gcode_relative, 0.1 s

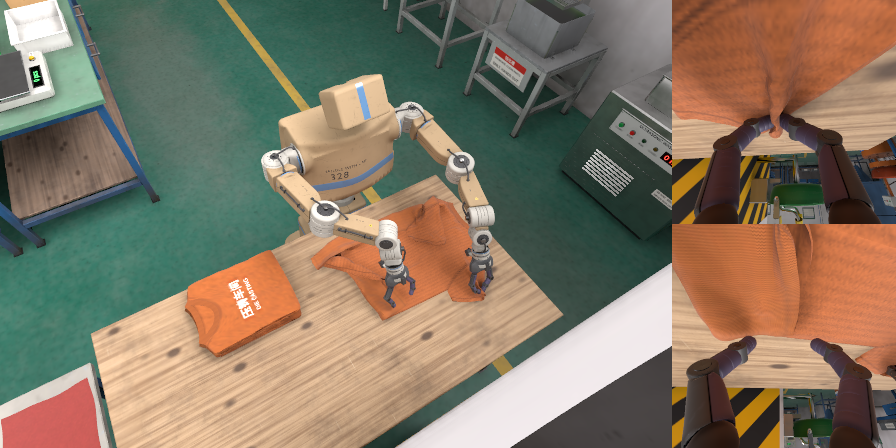R 577 -57 845, 40 9 -91, -13 99 4, 64, tips 0 -41 146, 0 40 147. L 676 237 816, 52 -3 -85, 6 100 0, 1, tips 0 1 144, 0 -16 145. Base. Camera 966 -543 2178, -49 26 -83, 46 89 1

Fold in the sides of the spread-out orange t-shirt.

T1 G91 G1 X-0.1 Y-0.2 Z-0.7 A0.0 B0.0 C0.0 S62.8
T2 G91 G1 X0.0 Y0.0 Z0.0 A0.0 B0.0 C0.0 S0.0
